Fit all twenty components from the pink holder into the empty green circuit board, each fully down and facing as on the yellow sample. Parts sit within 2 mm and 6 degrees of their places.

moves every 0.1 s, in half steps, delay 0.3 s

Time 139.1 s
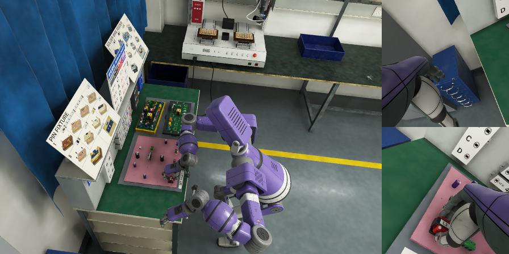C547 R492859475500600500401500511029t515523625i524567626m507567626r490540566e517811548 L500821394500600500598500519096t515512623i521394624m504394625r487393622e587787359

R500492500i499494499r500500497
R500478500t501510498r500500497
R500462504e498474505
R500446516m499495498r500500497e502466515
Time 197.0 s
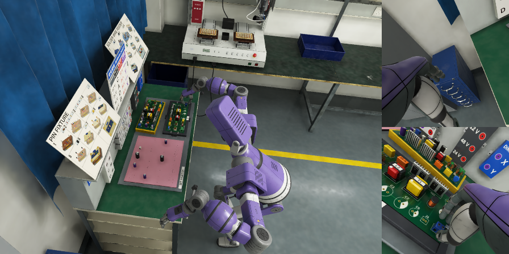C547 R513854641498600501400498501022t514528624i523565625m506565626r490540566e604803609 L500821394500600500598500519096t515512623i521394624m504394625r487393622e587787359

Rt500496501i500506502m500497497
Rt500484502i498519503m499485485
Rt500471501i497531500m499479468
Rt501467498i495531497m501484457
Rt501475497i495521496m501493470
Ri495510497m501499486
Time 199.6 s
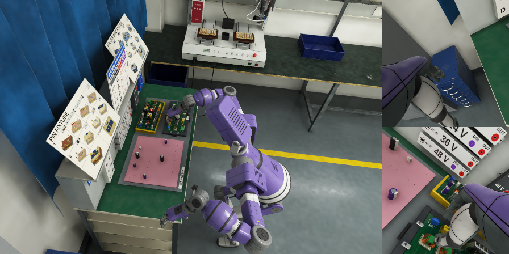C547 R489846577499600501400499504020t515522624i516570626m507544574r490541566e584804609 L500821394500600500598500519096t515512623i521394624m504394625r487393622e587787359

R458496395i499500500
R458498393498502501500e404494451
R459496394
R459496394500502500500
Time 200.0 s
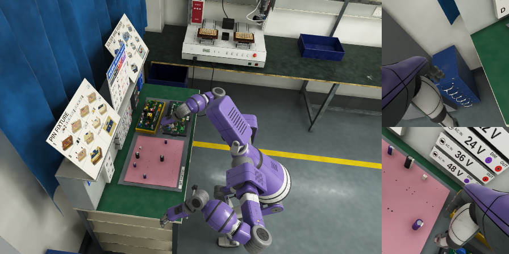C547 R480845555500600501400499507022t515521624i516573625m506544575r490540566e564804604 L500821394500600500598500519096t515512623i521394624m504394625r487393622e587787359

R459498394500502500500
R459496394500502500500e421492425
R459496394500502500500
R459496394
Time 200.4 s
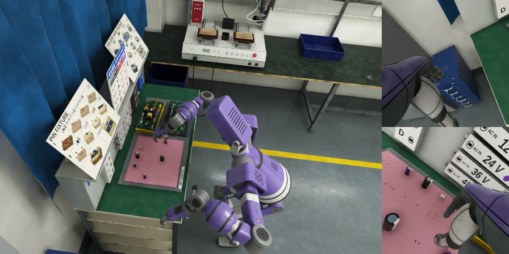C547 R471845532500600500400500508022t515521624i515573625m506544575r490540566e544803592 L500821394500600500598500519096t515512623i521394624m504394625r487393622e587787359

R460496396
R459498394499502503500e448494403
R458502395e455494399
R462512407e464502408
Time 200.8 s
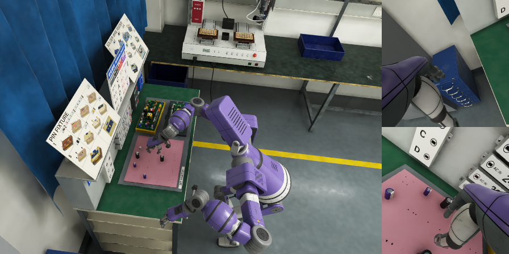C547 R463844510501600500400501509022t515521624i515573625m506544575r490540566e528802575 L500821394500600500598500519096t515512623i521394624m504394625r487393622e587787359

R471528424500500500500e477512426
R482536455
R491538480
R498526497
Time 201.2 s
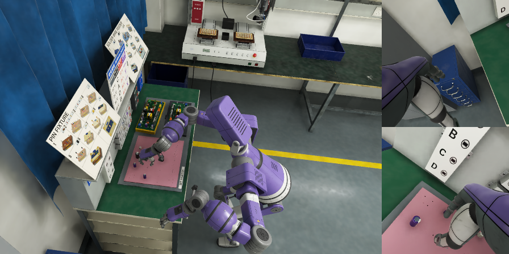C547 R454846489500600500401500510022t515521624i515573625m506544575r490540566e518801554 L500821394500600500598500519096t515512623i521394624m504394625r487393622e587787359

R500510500
hold
R500500500
R501504497t500503500i500497500
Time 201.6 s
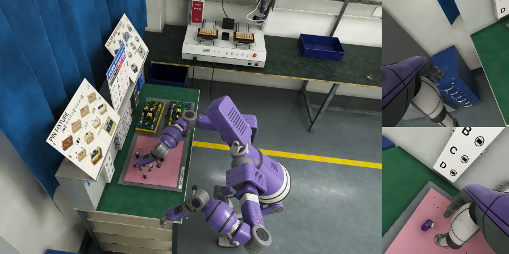C547 R453852484500600500401500511022t515521624i515573625m506544575r490540566e517805547 L500821394500600500598500519096t515512623i521394624m504394625r487393622e587787359

R498518485t500505500i500495500
R497532474500502500500i500495500
R497536474t500504500i500495500
R497530483t500504500i500495500
R499516494t500504500i500495500
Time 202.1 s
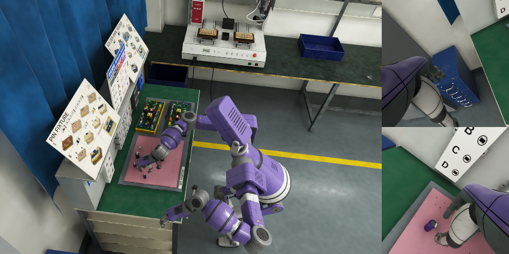C547 R452854482500600500401500511017t515524624i515569625m506544574r490540566e516806546 L500821394500600500598500519096t515512623i521394624m504394625r487393622e587787359

R501506497t500504500i500495500
Rt500504500i501495500
Rt500504500i501494500
Rt499504500i500496500
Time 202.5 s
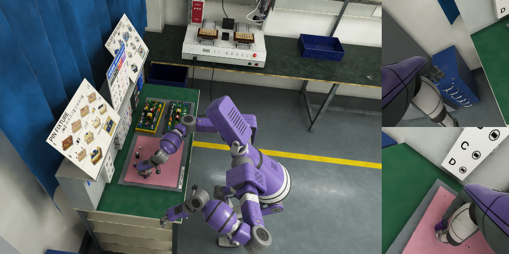C547 R452859479500600500401500511010t515529624i515564626m506544574r490540566e516809542 L500821394500600500598500519096t515512623i521394624m504394625r487393622e587787359

Rt500505499i500494498m500500499r500500499
Rt501511496i502488495m500500497r500500497
R500498500t502517494i503483493
R500486500m500500497r500500497
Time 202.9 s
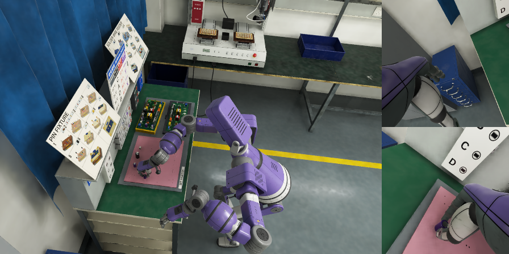C547 R452859479500600500401500511006t515531625i516561626m506544574r490540566e516809542 L500821394500600500598500519096t515512623i521394624m504394625r487393622e587787359

R501470502t502517494m500500497r500500497
R502450508i503484494m500500497r500500497e501468511
R505436522m500500497r500500497
R512444555
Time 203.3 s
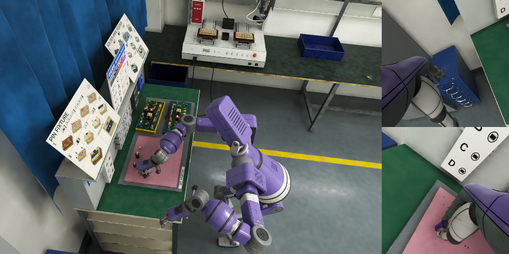C547 R452858479500600500401500511004t515532624i516559625m506544571r490540563e516809542 L500821394500600500598500519096t515512623i521394624m504394625r487393622e587787359

R519468588m500500497r500501497
R524484608e533494603
R526494612m500500497r500501498e539496602
R527498609e546500598 Le500498500
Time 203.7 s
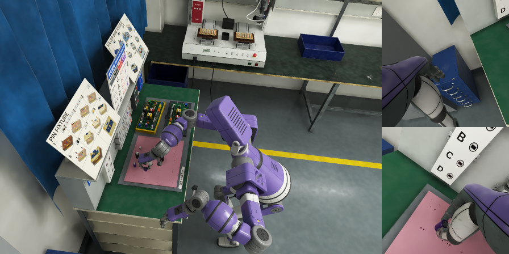C547 R454846487500600500401500511004t515532624i516559625m506544568r490540559e517803547 L500821394500600500598500519096t515512623i521394624m504394625r487393622e587787359

R526500612m500500497r500501499e552502593
R525496610e557500585
R527500613e565504583
R525498610e567502575
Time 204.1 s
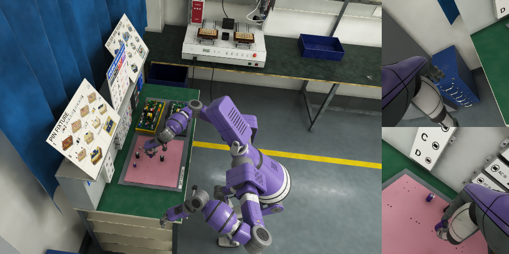C547 R460845511499600500401499511004t515532624i516559625m506544565r490541557e525802569 L500821394500600500598500519096t515512623i521394624m504394625r487393622e587787359

R525500610e570502568
R526498612e574504562
R527496613e578500557
R527500613e579500552
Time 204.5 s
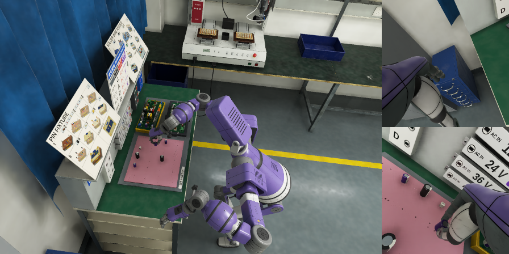C547 R465845534500600500401500511004t515532624i516559625m506544563r490542557e538803587 L500821394500600500598500519096t515512623i521394624m504394625r487393622e587787359

R527500611e577502544
R526498612e570502534
R524498608e569498530
R525498610
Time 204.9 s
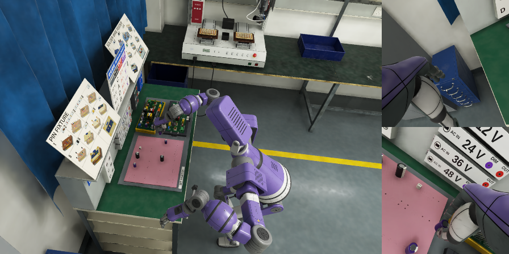C547 R471844559500600500401500511004t515532624i516559625m506544563r490542557e554803599 L500821394500600500598500519096t515512623i521394624m504394625r487393622e587787359

R526498612
R526498609t503517495m500501500r500501499
R526498609
R525498610
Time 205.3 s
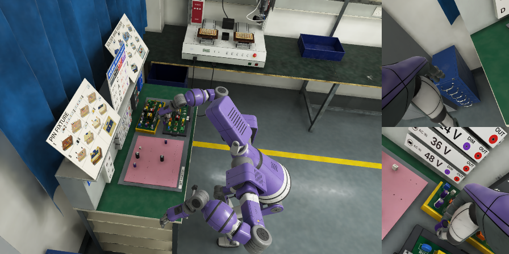C547 R476844582500600500401500511004t515532624i516559625m506544563r490542557e569803606 L500821394500600500598500519096t515512623i521394624m504394625r487393622e587787359

R526498612
R527500613
R526498612
R527498613
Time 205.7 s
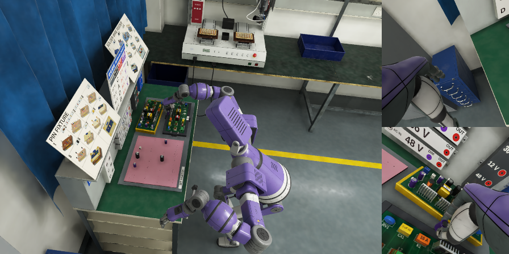C547 R482843606500600500401500511005t516532624i516559625m506545563r490543556e579804608 L500821394500600500598500519096t515512623i521394624m504394625r487393622e587787359

R525502605
R520522590
R515542567
R509550541e496500500
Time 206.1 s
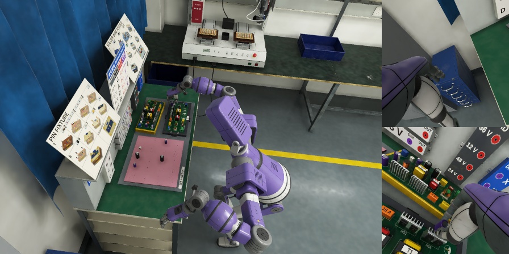C547 R487843630500600500401500511005t516532624i516559625m506545563r490543556e582804609 L500821394500600500598500519096t515512623i521394624m504394625r487393622e587787359

R503544514
R501526502
hold
R500500500
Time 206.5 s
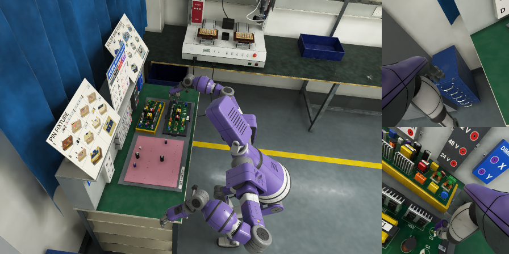C547 R490851642500600500401500511005t516532624i516559625m506545563r490543556e580805608 L500821394500600500598500519096t515512623i521394624m504394625r487393622e587787359

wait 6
R498504501501502502500
R498508501503504501500
R500510500
R500510500
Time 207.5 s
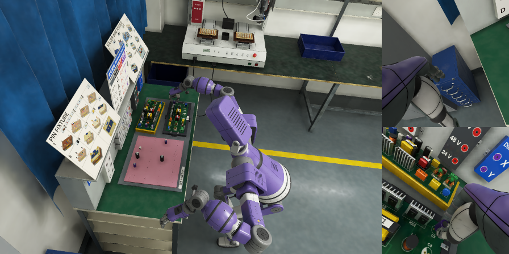C547 R490854642500600500401500511005t516532624i516559625m506545563r490543556e580805608 L500821394500600500598500519096t515512623i521394624m504394625r487393622e587787359

R500512500
R500510500
R500506500
hold
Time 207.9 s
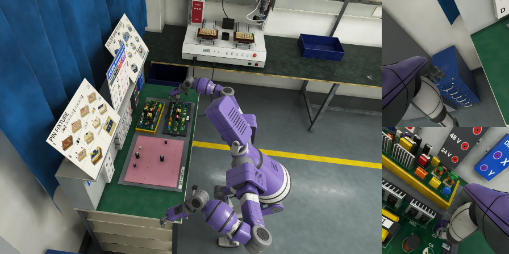C547 R490856642500600502401500513005t516532624i516559625m506545563r490543556e581805608 L500821394500600500598500519096t515512623i521394624m504394625r487393622e587787359

hold
Rt502513496i501488496
Rt501504499i501496499
Rt500499500i500501500
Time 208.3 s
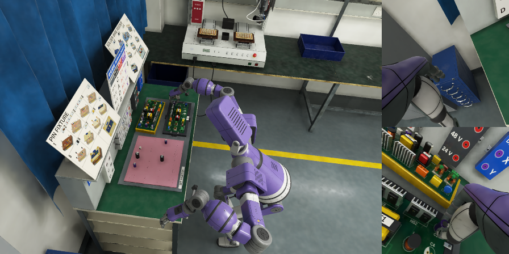C547 R490857642500600502401500513005t516532624i516559625m506545563r490543556e581805608 L500821394500600500598500519096t515512623i521394624m504394625r487393622e587787359

Rt500499500
Rt500498500i500501500
Rt500498500i500502500
Rt500495500i500506500m500500502r500499502
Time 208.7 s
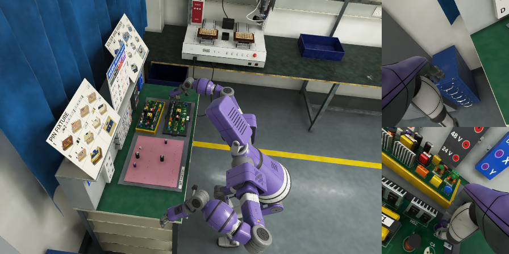C547 R490857642500600502401500513007t516531624i516561626m506545563r490543556e581805608 L500821394500600500598500519096t515512623i521394624m504394625r487393622e587787359

Rt499491500i499510500m500501504r500499505
Rt499493500i499509500m500499506r500497506
Rm500500506r500498507
Rm500499505r500499505
Rm500499505
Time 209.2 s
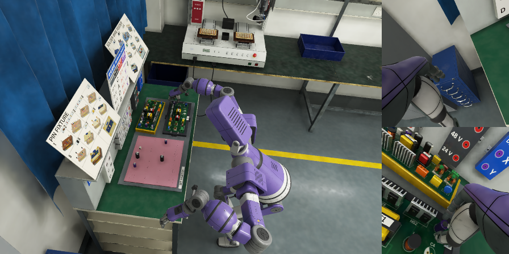C547 R490857642500600502401500513019t515524624i516569626m506545566r490542559e581805608 L500821394500600500598500519096t515512623i521394624m504394625r487393622e587787359

R500498500r500500502
R500480500
R497458495
R488444470500498500500
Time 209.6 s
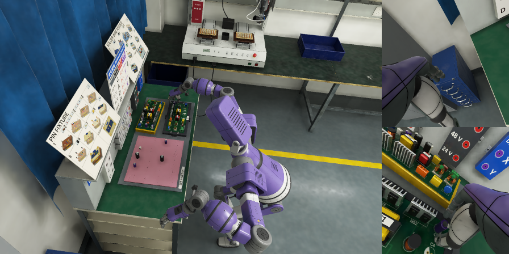C547 R490857642500600502401500513022t515521624i515572626m506544573r490540565e581805608 L500821394500600500598500519096t515512623i521394624m504394625r487393622e587787359

R476444445500494500500
R466460418500490500500
R460478403500488500500
R455490395500486500500
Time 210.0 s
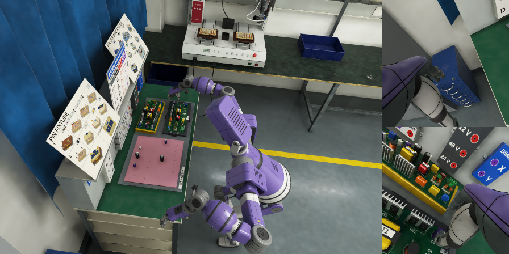C547 R488848638500600502401500512022t515521624i515572626m506543574r490540566e581804609 L500821394500600500598500519096t515512623i521394624m504394625r487393622e587787359

R455496395499486498500
R454498393497484499500
R455498395498482501500e460494490
R456498396500482500500
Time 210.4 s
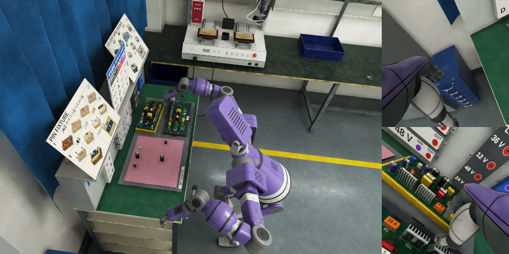C547 R480844618500600502400500503022t515521624i515572626m506543574r490540566e578803608 L500821394500600500598500519096t515512623i521394624m504394625r487393622e587787359

R454496393500480500500
R456500392498478501500
R456498396498478501500
R455496395500476500500
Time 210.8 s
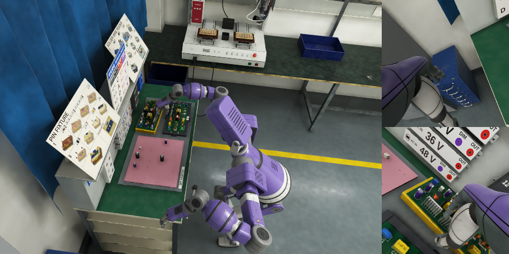C547 R470843595500600502400500490022t515521624i515572626m506543574r490540566e569803606 L500821394500600500598500519096t515512623i521394624m504394625r487393622e587787359

R454498393500476500500e431496463
R456498396500478500500e437494462
R455498395498476501500e433496455
R455498395498478501500e432500448
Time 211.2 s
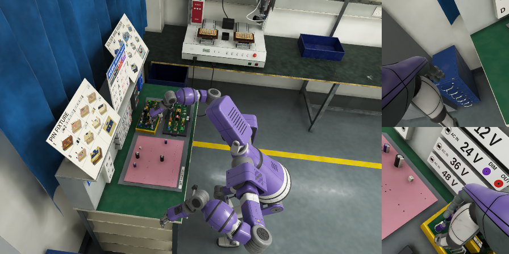C547 R460843573500600501404500473022t515521624i515572626m506543574r490540566e556803600 L500821394500600500598500519096t515512623i521394624m504394625r487393622e587787359

R455496395498480501500e437500444
R457498394500480500500e434498436
R456498396500482500500e438498429
R455496395500484500500e444496424
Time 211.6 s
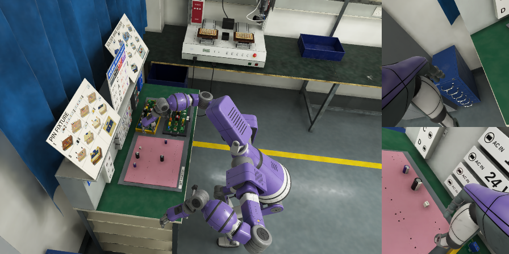C547 R451842550500600500409500458022t515521624i515572626m506543574r490540566e542803591 L500821394500600500598500519096t515512623i521394624m504394625r487393622e587787359

R456498396500484500500e443498415
R457500394500486500500e448498407
R457506398499488503500e454498405
R462520411499490503500
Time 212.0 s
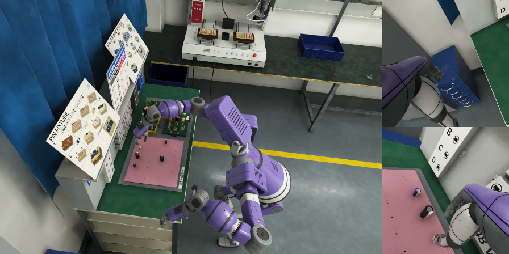C547 R441842527500600500416501446022t515521624i515572626m506543574r490540566e529802575 L500821394500600500598500519096t515512623i521394624m504394625r487393622e587787359

R469538428501492502500
R480546456
R492544482
R497526499498500501500
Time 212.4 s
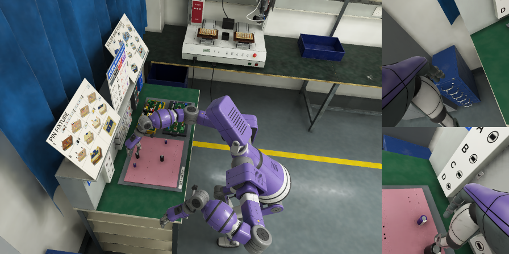C547 R433844507500600500421500439022t515521624i515572626m506543574r490540566e519802555 L500821394500600500598500519096t515512623i521394624m504394625r487393622e587787359

hold
hold
hold
R501500502
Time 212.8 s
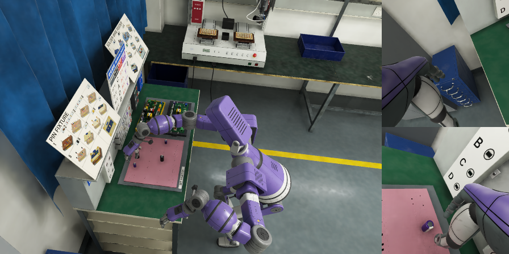C547 R431852503500600500422500438022t515521624i515572626m506543574r490540566e517806548 L500821394500600500598500519096t515512623i521394624m504394625r487393622e587787359

hold
R506510494t500505500i500495500
R514526483500498500500
R518536479t500505500i500494500
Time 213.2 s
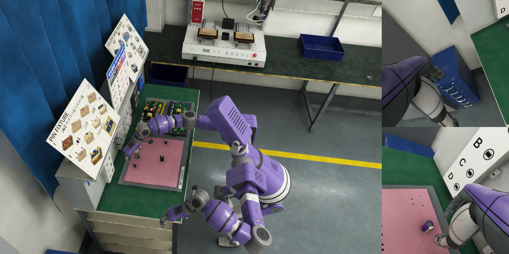C547 R431852503500600500422500438022t515521624i515572626m506543574r490540566e517807548 L500821394500600500598500519096t515512623i521394624m504394625r487393622e587787359

R513534482t500504500i500494500
R506524490t500504500i500494500
Rt500504500i500494500
Rt500504500i500494500
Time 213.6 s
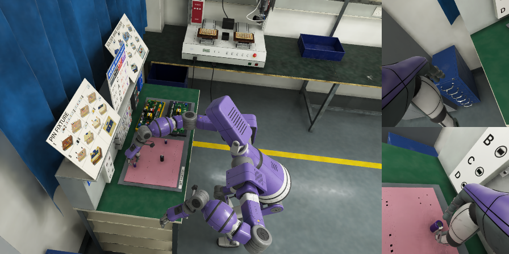C547 R434857500500600500422500437014t515526624i515567626m506543574r490540566e517809550 L500821394500600500598500519096t515512623i521394624m504394625r487393622e587787359

Rt500504500i501494500
Rt500503499i501496499
R500500500t501509497i502490496m500500498r500500498
Rt501516495i502485494m500500497r500500497
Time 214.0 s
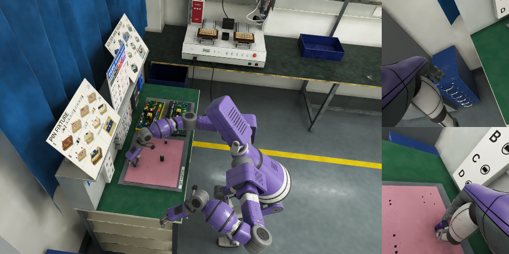C547 R434859499500600500422500437007t515530625i515561626m506543574r490540566e517811550 L500821394500600500598500519096t515512623i521394624m504394625r487393622e587787359

Rt501517494i502484493m500500497r500500497
R500492500t502518495i503484494m500500497r500500497
R500478500m500500497r500500497
R504460507500502500500t502517495m500500497r500500497
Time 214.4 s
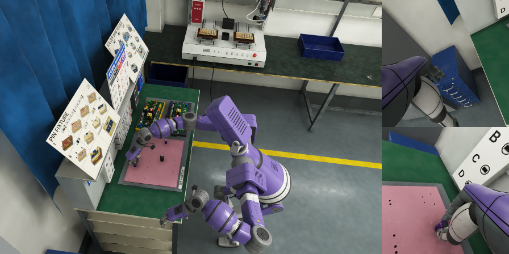C547 R434859499500600500422500437005t515531624i516559625m507544572r490540564e518811550 L500821394500600500598500519096t515512623i521394624m504394625r487393622e587787359

R512444521500506500500i502483494m500500497r500500497
R522442547500516500500e519460563
R536454576500532500500m500500497r500501497
R546474595500544500500
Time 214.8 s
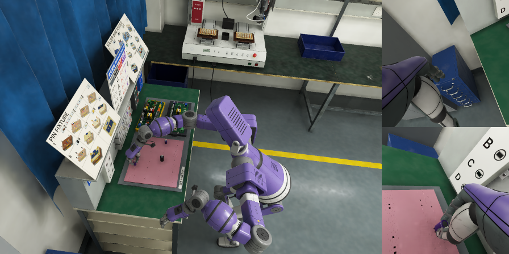C547 R435854500500600500421500438005t515532624i517559626m507544568r490540560e518809551 L500821394500600500598500519096t515512623i521394624m504394625r487393622e587787359

R549488601499548498500m500500497
R550496602501552497500m500501498r500501499
R548500602501556497500
R547498600499560498500e549490560
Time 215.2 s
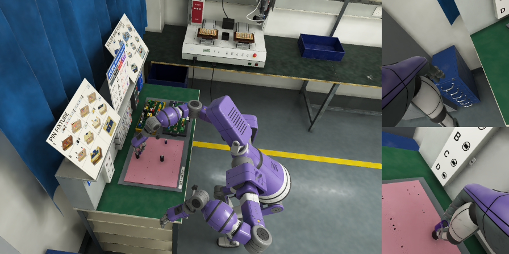C547 R443845517499600500409499459005t515532624i517559626m507544565r490541557e524802568 L500821394500600500598500519096t515512623i521394624m504394625r487393622e587787359

R545498592500560500500e545486548
R543498588502562499500
R538500580501560497500
R538500580499562498500
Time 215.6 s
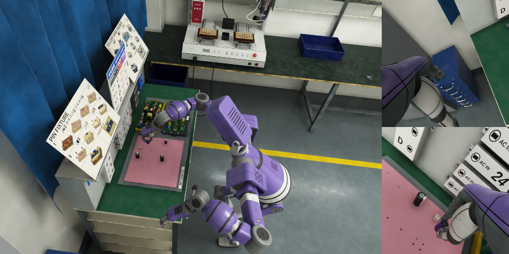C547 R453844538499600500400499500005t515532624i517559626m507545563r490542556e536800584 L500821394500600500598500519096t515512623i521394624m504394625r487393622e587787359

R535500575500562500500
R534500573501562497500
R533498571501560497500e512494509
R534498573501562497500e511490508
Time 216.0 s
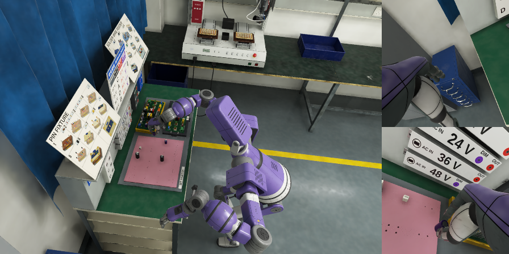C547 R461844556499600499410499544005t515532624i517559626m507545563r490542556e543799591 L500821394500600500598500519096t515512623i521394624m504394625r487393622e587787359

R534500573502562499500
R533500571502562499500t503516494r500501500
R533500571501562497500
R534498573499562498500
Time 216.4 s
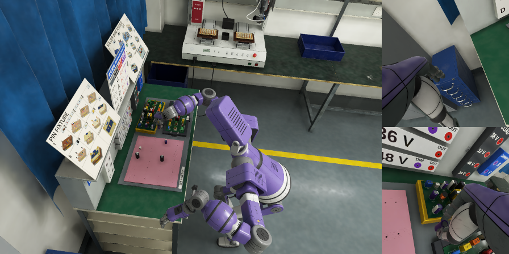C547 R469844571499600500438500579005t515532624i517559626m507545563r490542556e547798594 L500821394500600500598500519096t515512623i521394624m504394625r487393622e587787359

R535500575499562498500
R537500575502560499500e507496505
R539498581502560499500
R541498585500560500500
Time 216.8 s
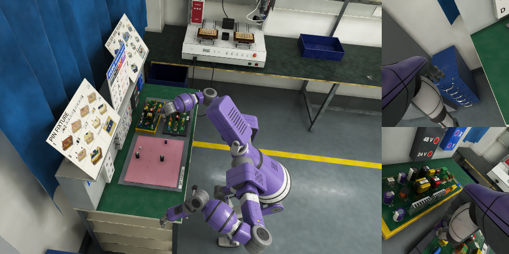C547 R476844586499600499479500598005t517532624i517559626m507545563r490543556e549799596 L500821394500600500598500519096t515512623i521394624m504394625r487393622e587787359

R544500590499562498500
R546498595501560497500
R546498598502556499500e513494507
R548500602502554499500e509490504
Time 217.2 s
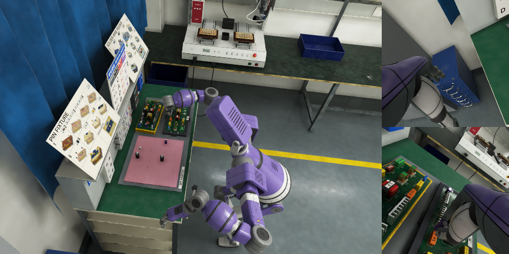C547 R484843604499600499524501597005t517532624i517559626m507545563r490543556e551799597 L500821394500600500598500519096t515512623i521394624m504394625r487393622e587787359

R550502605500550500500e506496503
R546514595500544500500e500506500
R539532581502536499500t500515495i502482493e493510495
R526542554503524501500e489514497
